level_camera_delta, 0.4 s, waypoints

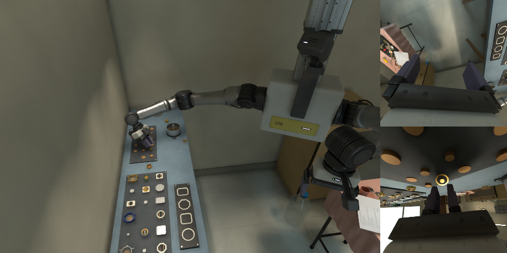R -245 863 993, 52 81 -28, 40 5 91, 18. L 359 528 394, 0 100 0, -93 0 36, 94. Camera 914, -1 60 80, 100 1 0

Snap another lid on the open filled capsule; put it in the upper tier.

R500519500500500500500 L500500500500500500500
